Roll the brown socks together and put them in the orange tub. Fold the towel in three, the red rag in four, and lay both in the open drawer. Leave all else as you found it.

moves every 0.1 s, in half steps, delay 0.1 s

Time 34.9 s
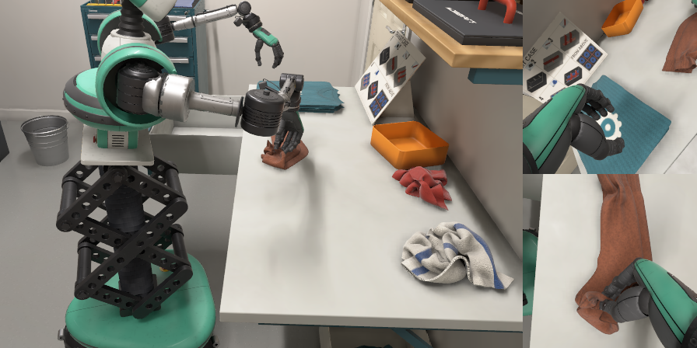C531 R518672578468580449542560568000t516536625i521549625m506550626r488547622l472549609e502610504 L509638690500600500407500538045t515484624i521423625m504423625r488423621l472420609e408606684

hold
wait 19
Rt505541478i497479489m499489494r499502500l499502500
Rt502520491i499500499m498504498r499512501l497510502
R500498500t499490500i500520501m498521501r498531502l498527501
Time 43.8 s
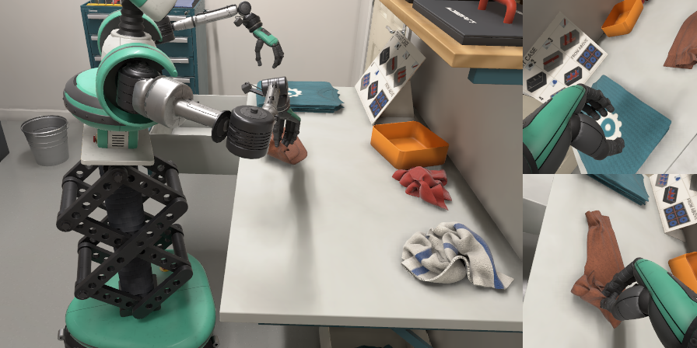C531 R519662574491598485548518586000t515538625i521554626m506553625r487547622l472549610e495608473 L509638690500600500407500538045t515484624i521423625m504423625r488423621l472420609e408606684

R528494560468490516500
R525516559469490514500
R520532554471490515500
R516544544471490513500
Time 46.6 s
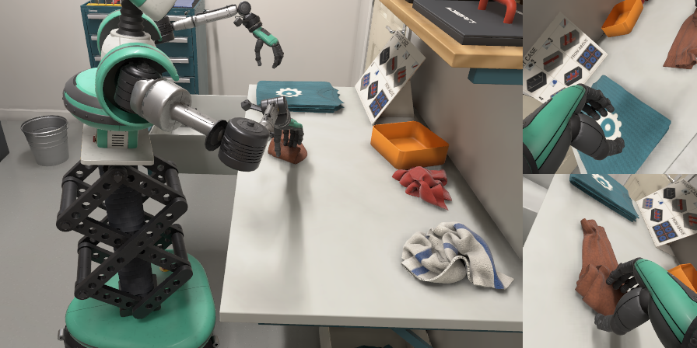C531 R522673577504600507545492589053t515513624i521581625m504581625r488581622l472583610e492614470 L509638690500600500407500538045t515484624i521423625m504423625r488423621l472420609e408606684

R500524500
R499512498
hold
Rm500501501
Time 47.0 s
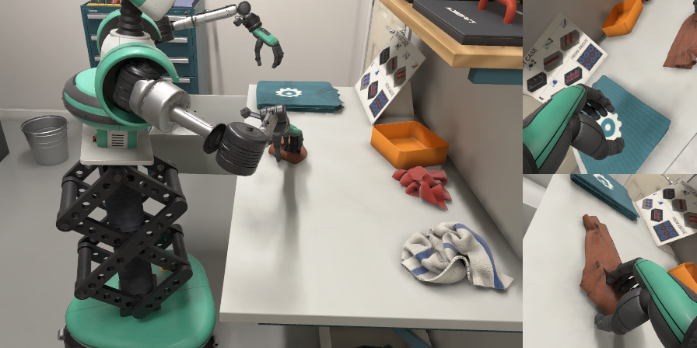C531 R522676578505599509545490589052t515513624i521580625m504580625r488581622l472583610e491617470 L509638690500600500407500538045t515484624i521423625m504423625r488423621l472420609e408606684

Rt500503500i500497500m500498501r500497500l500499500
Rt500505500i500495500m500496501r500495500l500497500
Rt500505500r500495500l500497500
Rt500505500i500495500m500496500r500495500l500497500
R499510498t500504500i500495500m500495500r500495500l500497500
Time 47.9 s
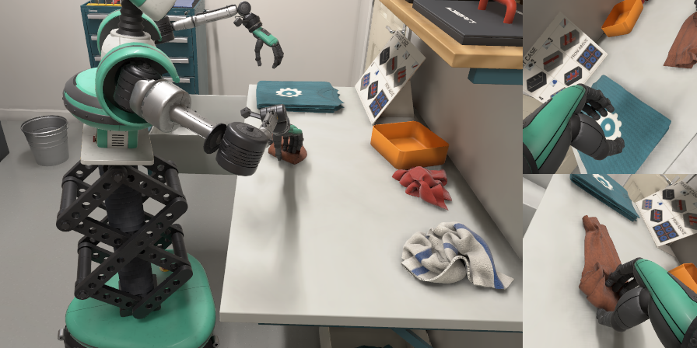C531 R522676578505599509545490589039t515521624i521575625m504574625r488571622l472577610e491617470 L509638690500600500407500538045t515484624i521423625m504423625r488423621l472420609e408606684

Rt500504500i500495500m500495500r500495500
Rt500504500i500495500m500495500r500495500l500496500
Rt500505500i500495500r500495500l500496500
Rt500505500i500494500m500496500r500495500l500495500
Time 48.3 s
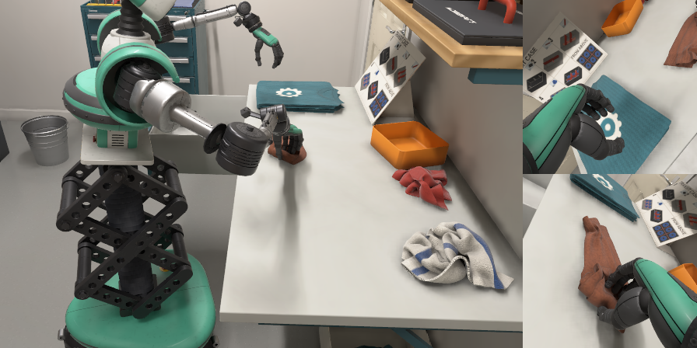C531 R522676578505599509545490589032t515525625i521573625m504571625r488566622l472573610e491617470 L509638690500600500407500538045t515484624i521423625m504423625r488423621l472420609e408606684

Rt500505500i500494500m500496500r500495500l500495500
Rt500505500i500494500m500496501r500495500l500495500
Rt500505500i500493500m500496501r500495500l500494500
Rt500505499i500498499m500495500r500495500l500494500
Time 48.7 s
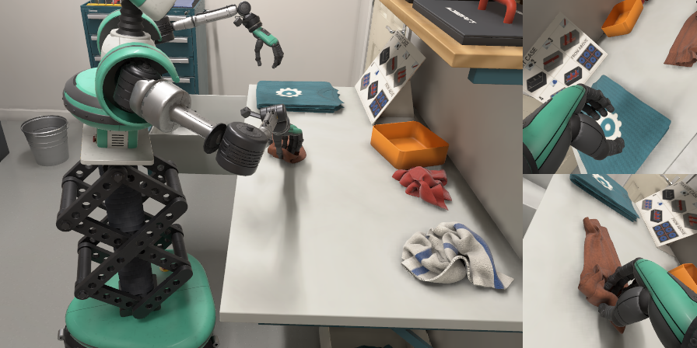C531 R522676578505599509545489589022t515531625i521568626m504567625r488559622l472566610e491617470 L509638690500600500407500538045t515484624i521423625m504423625r488423621l472420609e408606684

Rt500506500m500494500r500495500l500494500
Rt500506500r500494500l501494500
Rm500499500r500494500l501494500
Rt500506499i500501500r500494500l500494500
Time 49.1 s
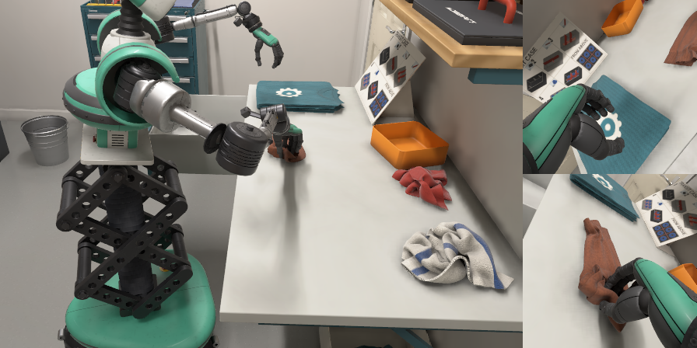C531 R522676578505599509545490589016t515535625i521567625m504564625r488554622l472560610e491617470 L509638690500600500407500538045t515484624i521423625m504423625r488423621l472420609e408606684

Rt500507499l500494499
Rt500508499l500494499
Ri500501500
Rt499507499r500499499l500497500
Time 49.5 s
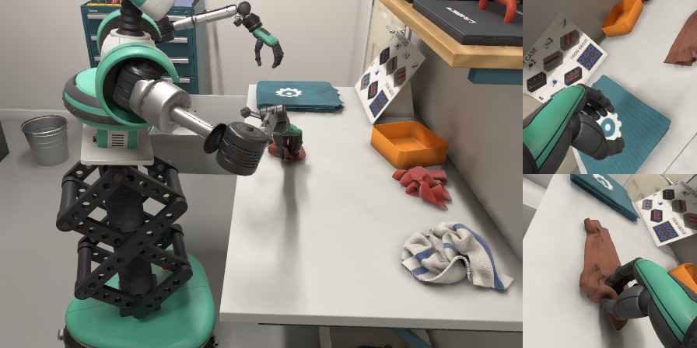C531 R522676578505599509545490589012t516539625i521568625m504564625r487548622l472553609e491617470 L509638690500600500407500538045t515484624i521423625m504423625r488423621l472420609e408606684

Rt500510496i500497499m500498499r500513499l499508501
Rt502526488i500488497m500493498l500514500
Rt505538477i499479494m500488496
Rt506538475i499478493m501487495
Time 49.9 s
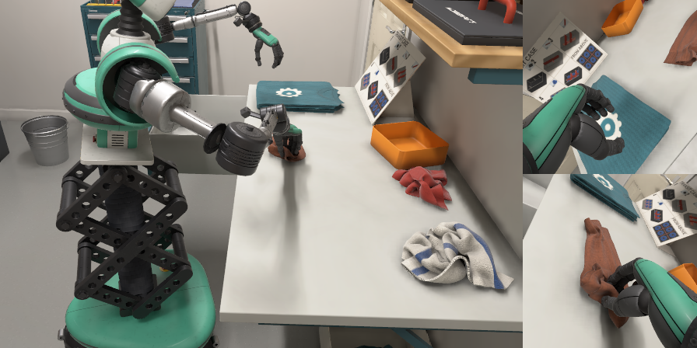C531 R522676578505599509545490589006t515546624i521568625m504565625r487557621l472556609e491617470 L509638690500600500407500538045t515484624i521423625m504423625r488423621l472420609e408606684

Rm501487495
Rt506535476
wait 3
R501506498495500503500e507492506
R506476508486492506500
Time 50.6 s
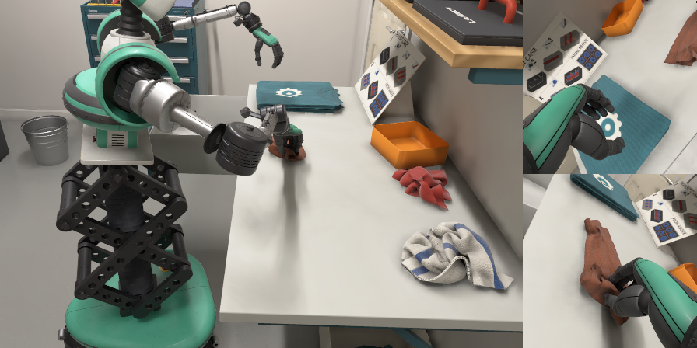C531 R522676578505599509545490589003t515548622i520567625m504565625r487561621l472563609e491617470 L509638690500600500407500538045t515484624i521423625m504423625r488423621l472420609e408606684

R513444520476482510500
R519424537472476511500
R520426545472474511500
R524440555472474511500
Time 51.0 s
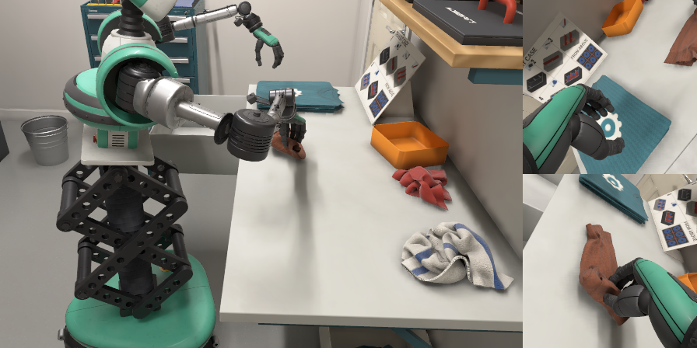C531 R524669580500600499538501592003t515548622i520567625m504564625r487561622l472563609e497610478 L509638690500600500407500538045t515484624i521423625m504423625r488423621l472420609e408606684

R526456562473474509500
R516484567471476506500
R505506570472476504500
R496528563470476502500
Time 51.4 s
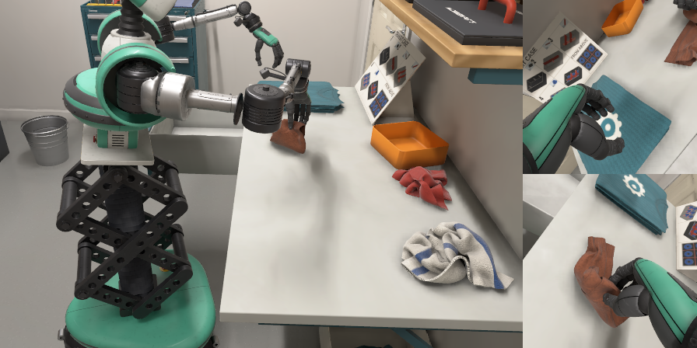C531 R528658591495598478520522595003t516548622i520567625m504564625r487561622l472563609e503604501 L509638690500600500407500538045t515484624i521423625m504423625r488423621l472420609e408606684

R497540555470476502500
R497554545471476500500
R496560534475478499500
R497542518484486499500
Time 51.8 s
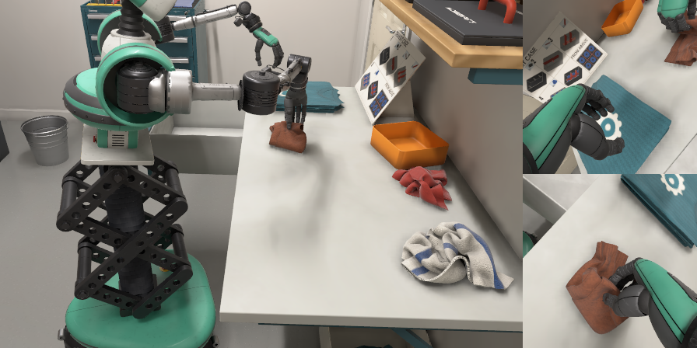C531 R528665604499589455501545589002t516548622i520567625m504564625r487561622l472563609e500605526 L509638690500600500407500538045t515484624i521423625m504423625r488423621l472420609e408606684

hold
R502500499
hold
hold
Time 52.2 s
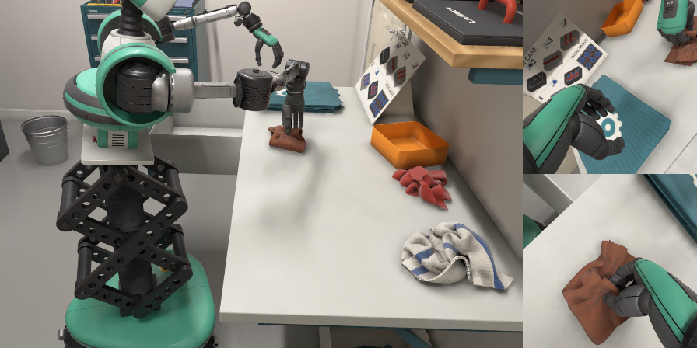C531 R528670606502586448495552585002t516548622i520567625m504564625r487561622l472563609e496607535 L509638690500600500407500538045t515484624i521423625m504423625r488423621l472420609e408606684

hold
hold
hold
hold
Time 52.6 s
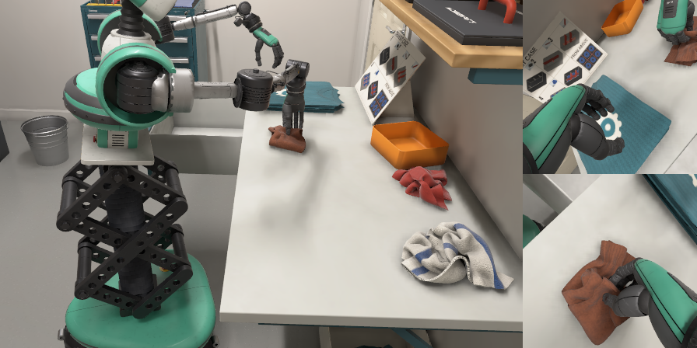C531 R528670606502586449496551586002t516548622i520567625m504564625r487561622l472563609e496607534 L509638690500600500407500538045t515484624i521423625m504423625r488423621l472420609e408606684

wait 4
Rt505533478m500489496
Rt502517489i500488496m500496498r500506501l500505501
R500498500t499487500i501503500m500508500r500514501l500512501
Rt499467502i501512501m500516501r501513500l499515500
Rt499464502i501515501m500517501r500514499l501514499
Rt499471501m500511500l501509499
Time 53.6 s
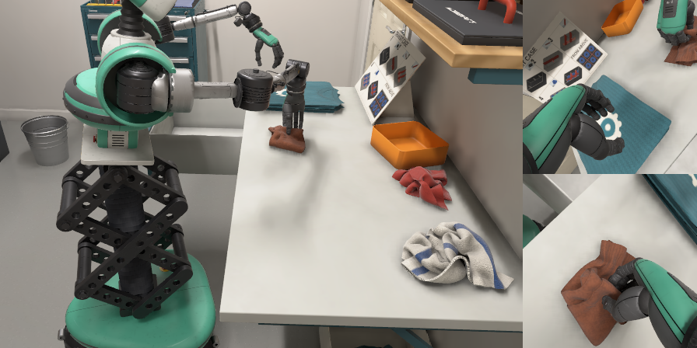C531 R528670606502586449496551586018t516538623i521570625m504570625r487572622l472574610e496607534 L509638690500600500407500538045t515484624i521423625m504423625r488423621l472420609e408606684

Rt500489500i500504500m500503500
Rt500499500
hold
R498496499
R500490500502502501500e504488495
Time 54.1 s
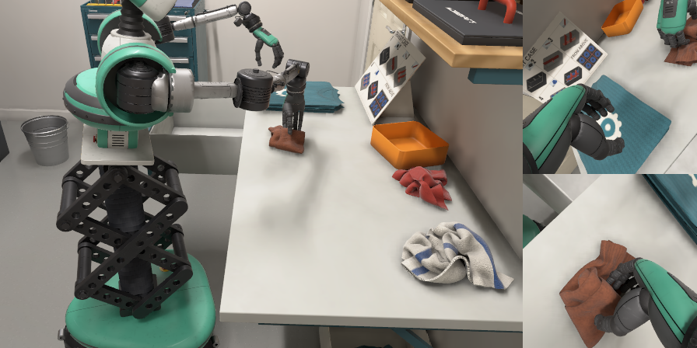C531 R528670606502586449496552586053t515513624i521581625m504580625r487581621l473583609e496607535 L509638690500600500407500538045t515484624i521423625m504423625r488423621l472420609e408606684

R501472498506514500500
R502456494515528498500
R501448488521534498500
R500452479528532498500
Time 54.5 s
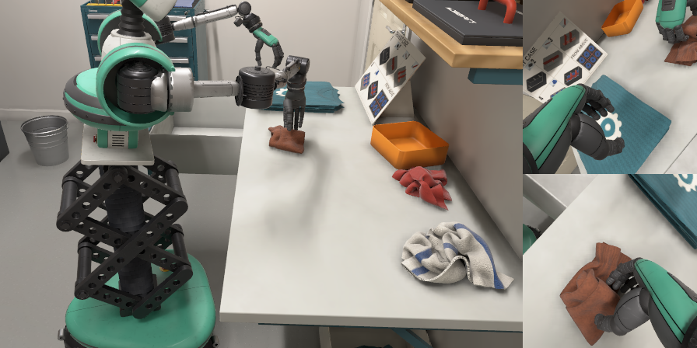C531 R528665606498588453504547588053t515513624i521581625m504580625r487581621l473583609e499604530 L509638690500600500407500538045t515484624i521423625m504423625r488423621l472420609e408606684

R494472463537520496500
R488492449543508494500
R484504441546500492500
R484512446544500492500e484530368
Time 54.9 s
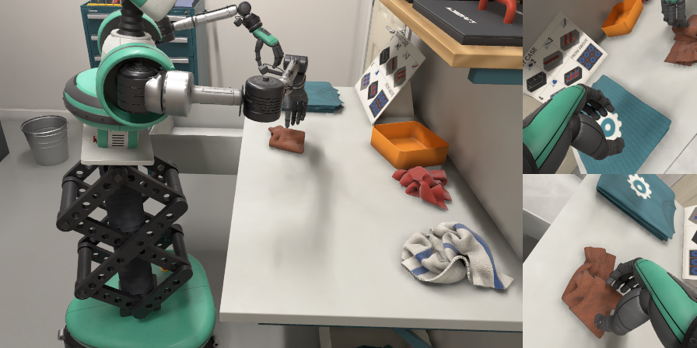C531 R527660600496597477519523595052t515513624i521581625m504580625r487581621l473583609e503605507 L509638690500600500407500538045t515484624i521423625m504423625r488423621l472420609e408606684

R488532461535500493500e480532405
R491552481526500497500e481536444
R495564494517500499500
R499562502511500499500
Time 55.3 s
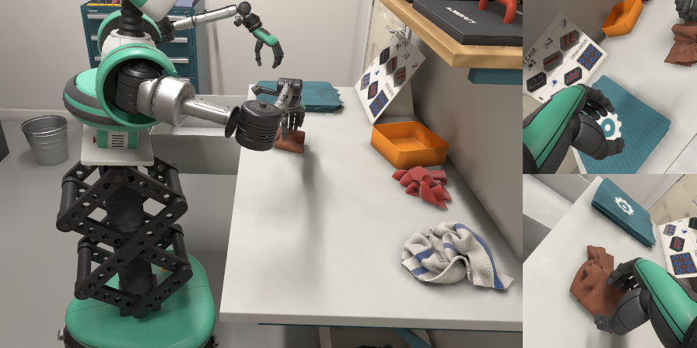C531 R525666593501600503519497598052t515513624i521581625m504580625r487581621l473583609e499612486 L509638690500600500407500538045t515484624i521423625m504423625r488423621l472420609e408606684

R501552502507500498500
R500538500
R501522498500500500500
hold
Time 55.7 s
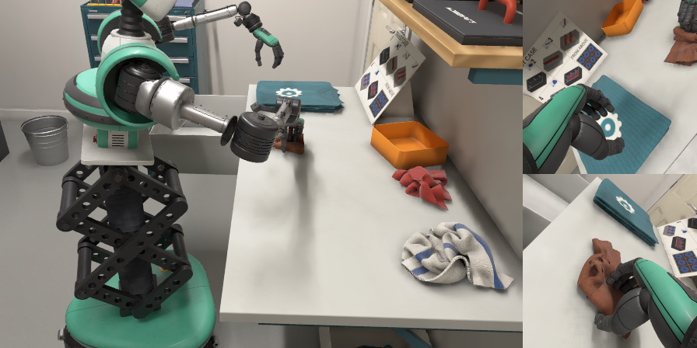C531 R525675594502600510519490598052t515513624i521580625m504580625r487581621l473583609e497617485 L509638690500600500407500538045t515484624i521423625m504423625r488423621l472420609e408606684

Ri500499500m500501500
hold
hold
R499510498t500504500i500496500m500497500r500497500l500496500
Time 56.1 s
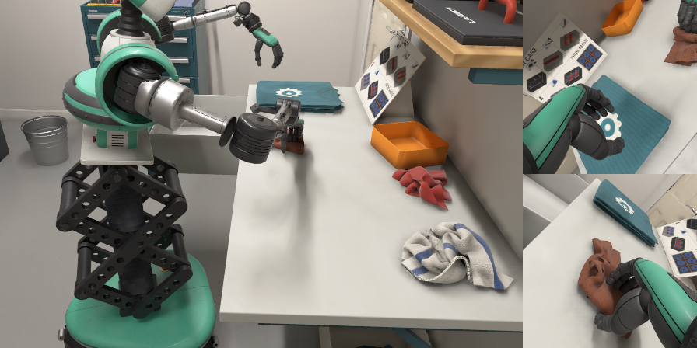C531 R525676594502599511519489598052t515513624i521580625m504580625r487581621l473583609e497618485 L509638690500600500407500538045t515484624i521423625m504423625r488423621l472420609e408606684

R499506498t500505500i500495500m500496500r500495500l500494500
Rt500505500l500494500
Rt500504500i500495500m500496500r500495500l500494500
Rt500504500m500496501r500495500l500494500
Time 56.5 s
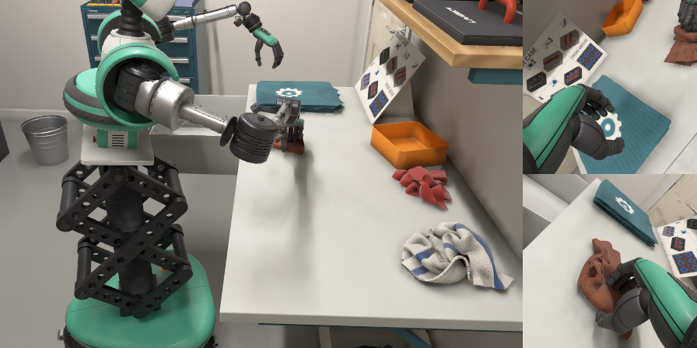C531 R525675594502599510519489598046t515517624i521579625m504577625r487577621l473577609e497618485 L509638690500600500407500538045t515484624i521423625m504423625r488423621l472420609e408606684

Ri500495500r500495500l500494500
Rt500504500m500496500r500495500l500495500
Rt500504500m500495500r500495500l500495500
Ri500495500m500495500r500495500l500495500
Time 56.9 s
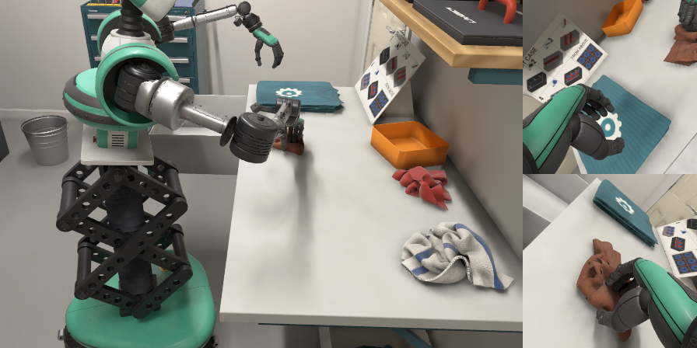C531 R525675594502599510519490598040t515521624i521576625m504574625r487571621l473570609e497617485 L509638690500600500407500538045t515484624i521423625m504423625r488423621l472420609e408606684

Rt500504500m500495500r500495500l500495500
Rt500504500m500495500r500495500l500496500
Rt500504500i500495500m500495500r500495500l500496500
Rt500504500m500495500r500495500l500496500
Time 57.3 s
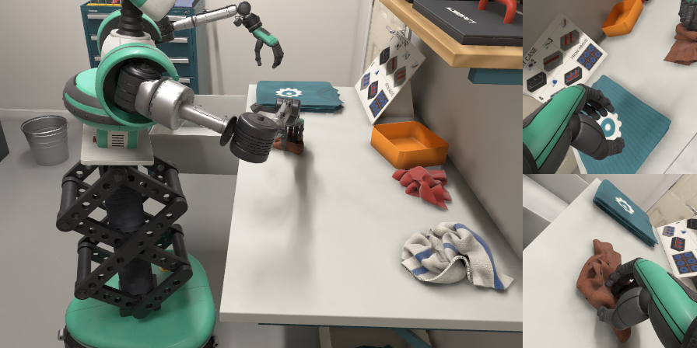C531 R525675594502599510519490598031t515526624i521574625m504569625r487564621l473564609e497617485 L509638690500600500407500538045t515484624i521423625m504423625r488423621l472420609e408606684

Rt500504500i500495500m500495500r500495500l500496500
Rt500504500i500495500m500495500r500495500l500496500
Rt500504500i500495500m500495500r500495500l500496500
Rt500505500i500495500m500494500r500495500l500496500
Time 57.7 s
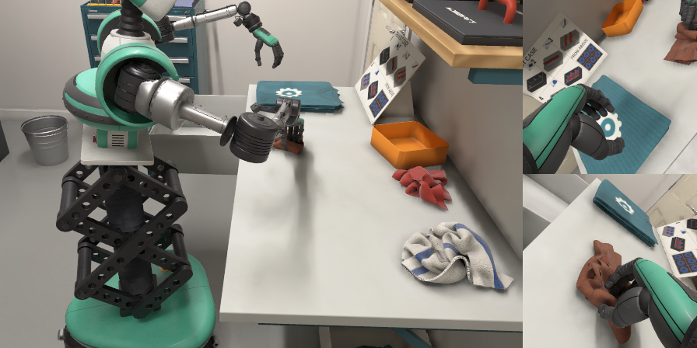C531 R525675594502599510519490598023t515530624i521571626m504564626r487558622l472559609e497617485 L509638690500600500407500538045t515484624i521423625m504423625r488423621l472420609e408606684

Rt500505500i500494500m500494500r500495500l500495500
Rt500505500i500494500m500494500r500495500l500495500
Rt500506500i500494500m500493499r500495500l500495500
Rt500506500i500493500m500493499r500494500l500495500
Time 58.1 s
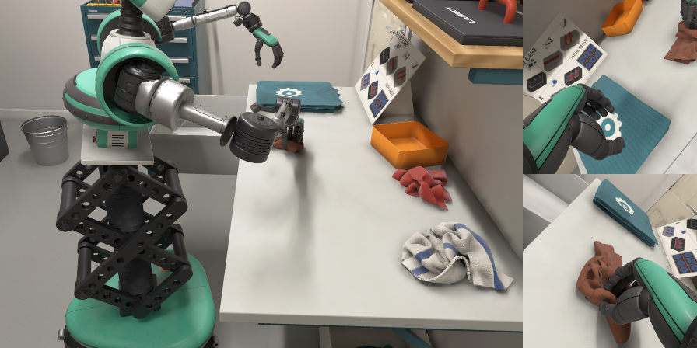C531 R525675594502599510519490598016t515533625i521568626m504560626r487553622l472554609e497617485 L509638690500600500407500538045t515484624i521423625m504423625r488423621l472420609e408606684

Rt500507500i500493500m500493499
Rt500508499i500493499m500493499
R501504498496498501500t500509499i500492499m500498499
R503472511489494503500t500507499i500492499
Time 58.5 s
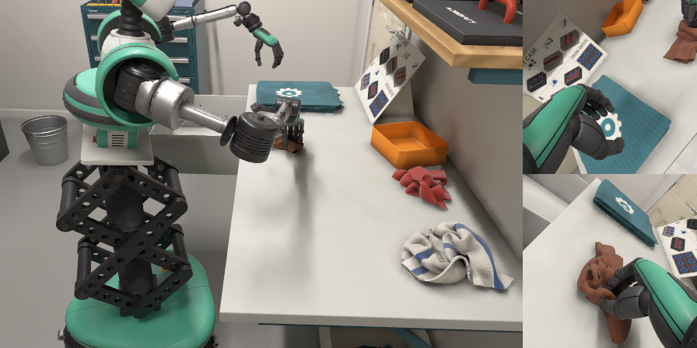C531 R525675594502599510519490598006t515538626i521561626m504556627r487548622l472549609e497617485 L509638690500600500407500538045t515484624i521423625m504423625r488423621l472420609e408606684

R507434527480488503500t500504499
R509412548478484504500i500492499
R510418565476484504500i500492499e523446600
R510440580477482502500i500492499e514452625
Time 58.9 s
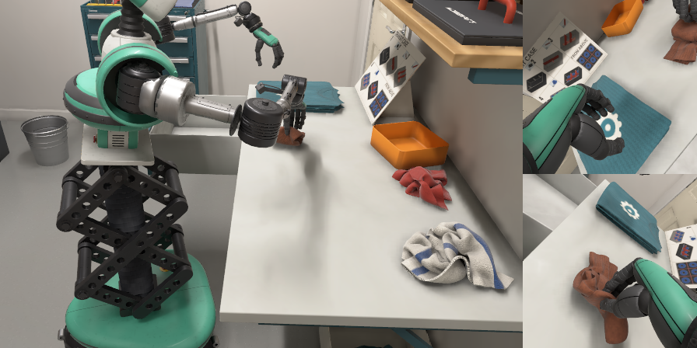C531 R526663600499600497511503599005t515537626i521556626m504556626r487548622l472549609e501612494 L509638690500600500407500538045t515484624i521423625m504423625r488423621l472420609e408606684

R508464590475482501500i500491498
R500498594475482501500t501515495i499492497m500496498
R492530591475482499500t503532487i498484493m501491496
R490556572478482498500t506547475i497477488m501487494
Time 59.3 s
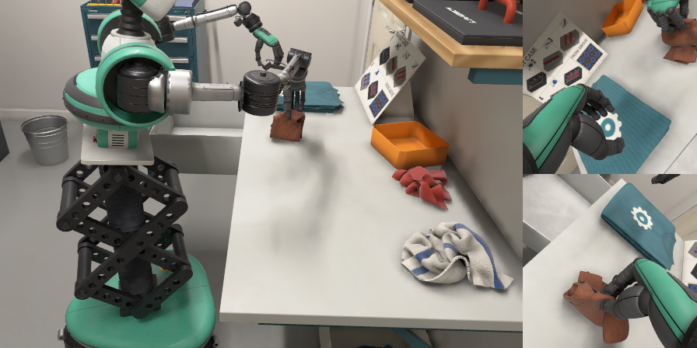C531 R527657618499598479498521598004t515536626i522553626m504556626r487548622l472549609e501604522 L509638690500600500407500538045t515484624i521423625m504423625r488423621l472420609e408606684

R494570550478484496500t507549471i497474486m501486493
R498562529485488496500
R499534512493494496500
R501512502
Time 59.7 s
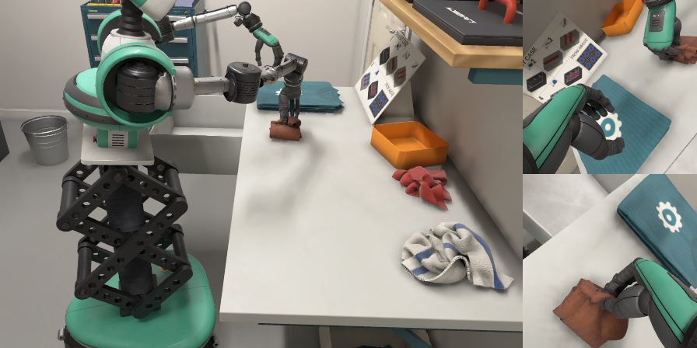C531 R526669627503594466488534593002t515538626i521554626m504555626r487548622l472549609e489607548 L509638690500600500407500538045t515484624i521423625m504423625r488423621l472420609e408606684

R502502499
R501500498500500500500
hold
R500500500
